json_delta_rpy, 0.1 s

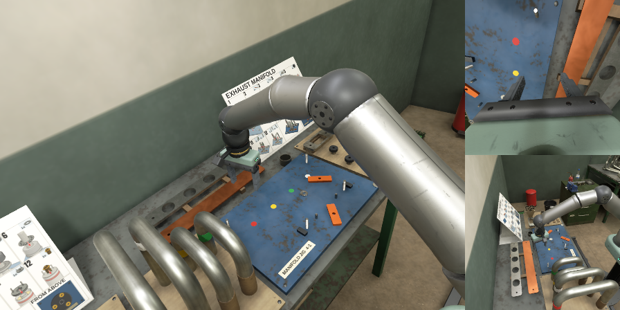R 672 -63 85, -1 0 -100, 97 26 -1, 74. Base. Camera 137 336 675, 67 -47 -58, -66 -74 -16

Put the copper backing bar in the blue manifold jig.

{"arm": {"position": {"x": 17.1, "y": 12.4, "z": -10.3}, "rotation": {"roll": -0.1, "pitch": -0.1, "yaw": -2.8}}}
